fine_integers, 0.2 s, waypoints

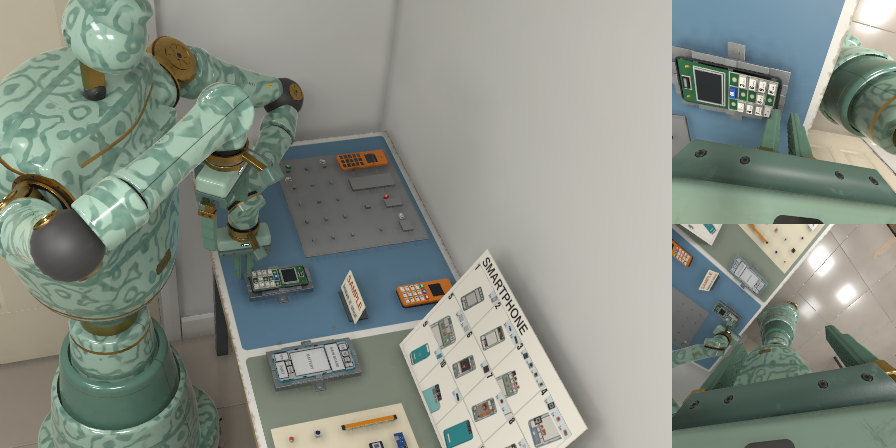R 348 -138 510, 0 0 -100, 0 -100 0, 110. L 248 167 43, 0 0 -100, -84 -54 0, 12. Base. Camera 761 -1052 1465, -18 70 -69, 95 31 7
34750,-13796,50970,31392,17,-76,11000,24779,16747,4343,-27555,15024,-21,1217,0,0,0

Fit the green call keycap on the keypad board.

34737,-13765,51007,31423,-1,-14,11000,24845,16887,5108,-27519,14912,140,1217,7,29,-2
